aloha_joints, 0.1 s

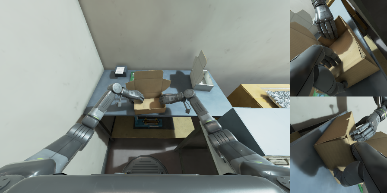R joints 31 23 -25 66 84 -66 -112, 538 -147 27, 47 26 -84, -22 96 17, 4, tips 15 41 121, 22 60 124, 4 60 124, -12 60 122, -29 62 109. L joints 36 15 -31 73 65 -70 -67, 518 63 55, 16 -11 -98, -10 99 -13, 46, tips 15 -19 123, 20 -80 125, 4 -80 124, -13 -84 122, -27 -86 109. Torso joints 396. Base. Head 0 50. Camera 67 1 664, 64 0 -77, 0 -100 0
[0.625, 0.267, -0.537, 1.268, 1.137, -1.224, -1.173, 0.48, 0.015, -0.019, 0.123, 0.020, -0.080, 0.125, 0.004, -0.080, 0.124, -0.013, -0.084, 0.122, -0.027, -0.086, 0.109, 0.545, 0.405, -0.438, 1.147, 1.463, -1.152, -1.960, 0.04, 0.015, 0.041, 0.121, 0.022, 0.060, 0.124, 0.004, 0.060, 0.124, -0.012, 0.060, 0.122, -0.029, 0.062, 0.109, 0.396, 0.000, 0.000, 0.000, 0.000, 0.872]

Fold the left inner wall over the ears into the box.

[0.619, 0.261, -0.561, 1.259, 1.102, -1.199, -1.183, 0.11, 0.017, -0.044, 0.118, 0.021, -0.068, 0.124, 0.004, -0.071, 0.124, -0.013, -0.077, 0.122, -0.027, -0.079, 0.109, 0.546, 0.399, -0.436, 1.130, 1.470, -1.153, -1.968, 0.00, 0.017, 0.062, 0.112, 0.021, 0.046, 0.118, 0.004, 0.056, 0.123, -0.012, 0.055, 0.120, -0.028, 0.059, 0.109, 0.396, 0.000, 0.000, 0.000, 0.000, 0.872]
